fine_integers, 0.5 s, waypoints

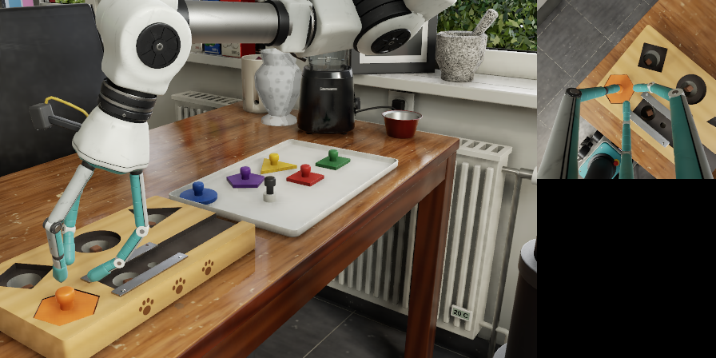R 509 229 85, 27 24 -93, 23 -96 -18, 30, tips 0 -21 199, 19 10 199, -19 11 199. Base. Camera -46 581 430, 56 -75 -35, -80 -60 0
50945,22854,8541,-28740,-2997,-4419,3046,0,-2132,19942,1861,1026,19935,-1930,1120,19940,0,0,0

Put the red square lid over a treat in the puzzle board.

54412,2990,9201,-29232,927,-4819,3078,0,-2108,19938,1882,1030,19930,-1850,1070,19989,0,-9,2
